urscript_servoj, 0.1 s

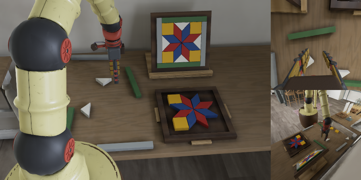R joints 15 25 34 83 -1 39 71, 609 -161 73, -1 -1 -100, -100 -7 1, 53. Torso joints 237. Base. Camera -317 -177 870, 72 -6 -70, -8 -100 0
servoj([0.2682, 0.4359, 0.5919, 1.4417, -0.0144, 0.6741, 1.2469])
rq_move(152)
set_torso([0.237])
set_base([0.000, 0.000, 0.0000])

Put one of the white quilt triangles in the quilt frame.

servoj([0.2019, 0.4566, 0.5837, 1.4196, 0.0040, 0.6848, 1.3814])
set_base([0.000, 0.000, 0.0001])
